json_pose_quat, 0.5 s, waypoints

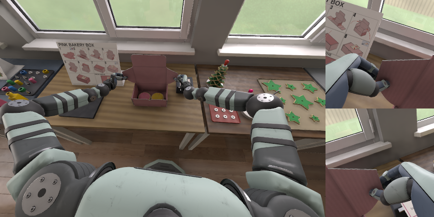R 683 -5 152, 50 75 -43, 83 -55 1, 0, tips 13 33 104, 17 43 104, 4 46 105, -10 42 103. L 655 326 151, 61 -67 -42, -74 -67 -1, 0, tips 12 -33 104, 15 -44 104, 3 -46 104, -11 -42 103. Base. Head 7 58. Camera 124 10 660, 52 7 -85, 12 -99 0
{"right": {"position": [0.683, -0.005, 0.152], "rotation": [0.250, -0.743, -0.401, -0.474], "gripper": 0.000, "thumb": [0.013, 0.033, 0.104], "index": [0.017, 0.043, 0.104], "middle": [0.004, 0.046, 0.105], "ring": [-0.010, 0.042, 0.103]}, "left": {"position": [0.655, 0.326, 0.151], "rotation": [0.216, 0.770, -0.343, 0.493], "gripper": 0.000, "thumb": [0.012, -0.033, 0.104], "index": [0.015, -0.044, 0.104], "middle": [0.003, -0.046, 0.104], "ring": [-0.011, -0.042, 0.103]}, "base": [0.000, 0.000, 0.000], "head": [0.125, 1.013]}

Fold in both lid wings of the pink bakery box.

{"right": {"position": [0.642, 0.010, 0.147], "rotation": [0.200, -0.779, -0.320, -0.500], "thumb": [0.016, 0.055, 0.093], "index": [0.017, 0.033, 0.100], "middle": [0.004, 0.038, 0.101], "ring": [-0.009, 0.035, 0.099]}, "left": {"position": [0.618, 0.305, 0.147], "rotation": [0.162, 0.802, -0.255, 0.515], "thumb": [0.016, -0.056, 0.093], "index": [0.016, -0.033, 0.099], "middle": [0.003, -0.041, 0.101], "ring": [-0.010, -0.037, 0.100]}, "base": [0.001, 0.000, 0.000], "head": [0.121, 1.005]}
